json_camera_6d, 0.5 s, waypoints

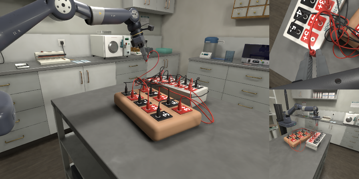R 62 -179 854, 37 87 34, -14 41 -90, 11. Base. Camera 1170, 2 -94 -34
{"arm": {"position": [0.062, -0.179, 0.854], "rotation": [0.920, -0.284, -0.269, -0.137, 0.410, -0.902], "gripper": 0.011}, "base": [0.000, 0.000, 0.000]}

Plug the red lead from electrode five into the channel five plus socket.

{"arm": {"position": [0.102, -0.118, 0.886], "rotation": [0.796, -0.559, -0.232, -0.032, 0.344, -0.938], "gripper": 0.000}, "base": [0.000, 0.000, 0.000]}
